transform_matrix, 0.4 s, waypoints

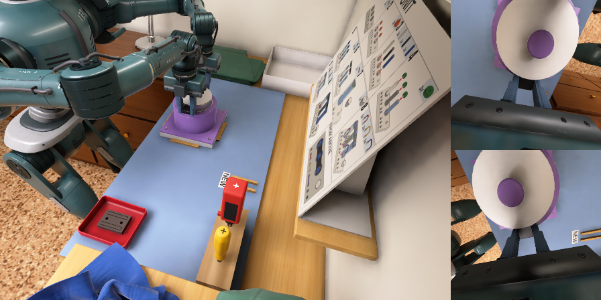R 394 80 135, 1 2 -100, 100 1 1, 28. L 393 223 135, -1 0 -100, -100 -1 1, 28. Base. Camera 662 -544 654, -15 68 -71, 96 28 7
right matrix: -0.008 1.000 0.007 0.394 1.000 0.008 0.016 0.080 0.016 0.007 -1.000 0.135; gripper: 0.028
left matrix: 0.007 -1.000 -0.007 0.393 -1.000 -0.007 -0.005 0.223 0.005 0.007 -1.000 0.135; gripper: 0.028
base: 0.000 0.000 0.000

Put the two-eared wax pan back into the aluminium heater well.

right matrix: -0.013 1.000 0.007 0.394 1.000 0.013 0.010 0.077 0.010 0.007 -1.000 0.135; gripper: 0.048
left matrix: 0.006 -1.000 -0.006 0.393 -1.000 -0.006 -0.003 0.226 0.003 0.006 -1.000 0.136; gripper: 0.048
